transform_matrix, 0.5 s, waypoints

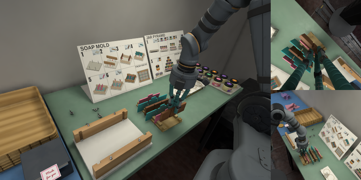R 357 -263 97, 1 0 -100, -97 23 -1, 16. Base. Camera 163 255 539, 52 -64 -57, -74 -67 8
matrix: -0.233 -0.973 0.010 0.357 -0.973 0.233 0.002 -0.263 -0.004 -0.010 -1.000 0.097; gripper: 0.016
base: 0.000 0.000 0.000

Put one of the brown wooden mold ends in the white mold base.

matrix: -0.553 -0.833 0.004 0.376 -0.833 0.553 -0.001 -0.224 -0.001 -0.004 -1.000 0.144; gripper: 0.000
